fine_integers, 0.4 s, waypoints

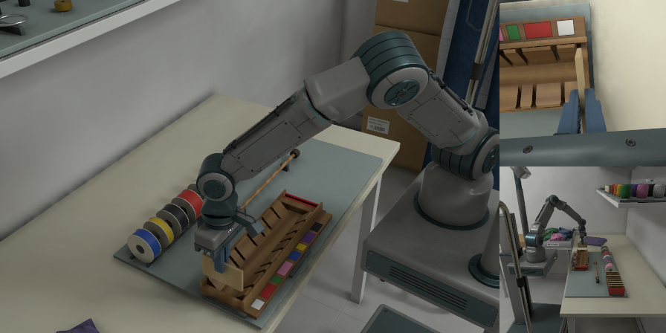R 377 437 122, 2 1 -100, -11 99 1, 5. Base. Camera -146 1001 897, 51 -65 -57, -79 -61 -2
37714,43733,12196,-1659,31216,159,519,0,0,0

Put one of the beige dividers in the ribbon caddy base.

37417,43521,9553,-1644,31215,170,49,3,0,1
